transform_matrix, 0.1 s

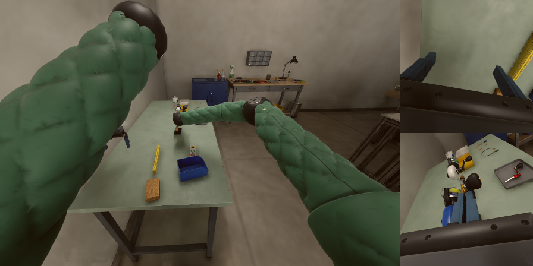R 1156 3 162, 96 -6 -28, -13 -97 -23, 3. L 814 374 144, 0 0 -100, 0 -100 0, 110. Camera 156 -13 612, 84 -11 -53, -13 -99 0
right matrix: 0.261 -0.126 0.957 1.156 -0.254 -0.965 -0.058 0.003 0.931 -0.228 -0.284 0.162; gripper: 0.003
left matrix: 1.000 -0.001 -0.003 0.814 -0.001 -1.000 0.004 0.374 -0.003 -0.004 -1.000 0.144; gripper: 0.110

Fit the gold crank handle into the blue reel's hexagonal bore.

right matrix: 0.262 -0.118 0.958 1.156 -0.258 -0.965 -0.048 0.005 0.930 -0.235 -0.283 0.162; gripper: 0.000
left matrix: 1.000 0.000 -0.002 0.814 0.000 -1.000 0.002 0.374 -0.002 -0.002 -1.000 0.144
